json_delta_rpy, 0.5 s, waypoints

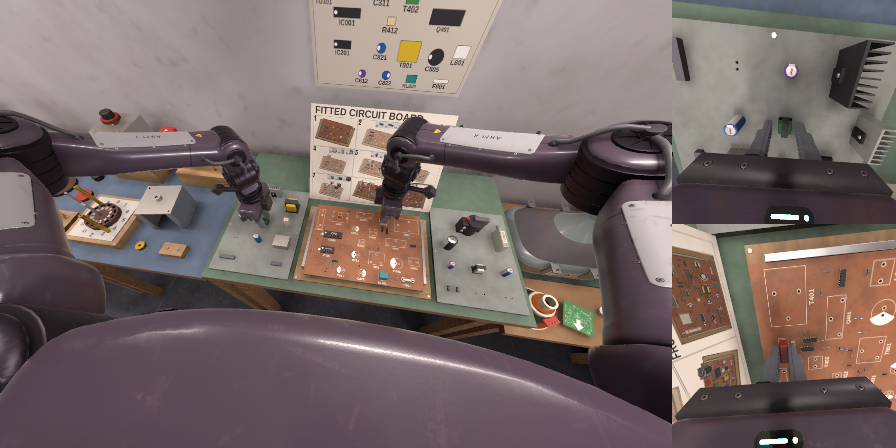R 522 -82 50, 0 0 -100, -100 0 0, 11. L 472 299 21, 0 0 -100, 100 1 0, 33. Base. Camera 124 12 632, 51 8 -86, 15 -99 0

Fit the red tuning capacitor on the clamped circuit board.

{"right": {"position": {"x": 0.0, "y": -0.2, "z": -3.6}, "grip": 0.19}, "left": {"position": {"x": 1.0, "y": 0.1, "z": -2.9}, "rotation": {"roll": 0.0, "pitch": -0.1, "yaw": 0.0}, "grip": 0.11}}
